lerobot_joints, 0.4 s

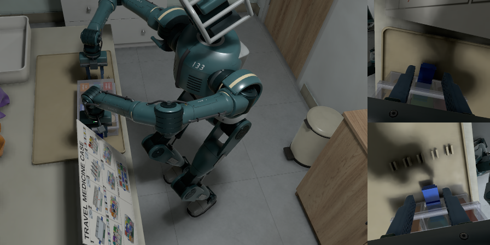R joints 98 79 -101 124 -91 86 -21, 353 -333 877, 0 0 -100, -91 41 0, 44. L joints 104 1 -113 74 110 -73 132, 485 -40 876, 0 0 -100, 91 -42 0, 44. Torso joints 324. Base. Camera 778 780 2008, -42 -48 -77, -82 57 9
{"right_j1.pos": 97.8, "right_j2.pos": 79.3, "right_j3.pos": -101.4, "right_j4.pos": 124.3, "right_j5.pos": -90.9, "right_j6.pos": 86.2, "right_j7.pos": -20.7, "right_grip.pos": 40, "left_j1.pos": 103.5, "left_j2.pos": 1.4, "left_j3.pos": -112.6, "left_j4.pos": 73.9, "left_j5.pos": 109.8, "left_j6.pos": -73.2, "left_j7.pos": 132.2, "left_grip.pos": 40, "t1.pos": 324.5, "forward.pos": 0.0, "left.pos": 0.0, "turn_left.pos": 0.0}

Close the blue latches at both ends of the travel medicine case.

{"right_j1.pos": 94.5, "right_j2.pos": 79.1, "right_j3.pos": -103.3, "right_j4.pos": 123.8, "right_j5.pos": -94.3, "right_j6.pos": 82.3, "right_j7.pos": -20.6, "right_grip.pos": 40, "left_j1.pos": 101.6, "left_j2.pos": 1.0, "left_j3.pos": -115.0, "left_j4.pos": 73.7, "left_j5.pos": 108.8, "left_j6.pos": -70.2, "left_j7.pos": 132.7, "left_grip.pos": 40, "t1.pos": 325.3, "forward.pos": -0.1, "left.pos": 0.0, "turn_left.pos": 0.0}
